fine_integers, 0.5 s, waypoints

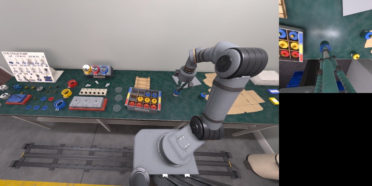R 463 -137 178, -1 -1 -100, 70 -72 0, 15. Base. Head 0 54. Camera 13 168 765, 58 0 -81, 0 -100 0
46259,-13711,17799,29093,11821,-177,1474,0,0,0,-2,9500

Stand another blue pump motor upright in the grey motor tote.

49934,5288,17788,29106,11837,-142,0,2,1,0,-22,9498
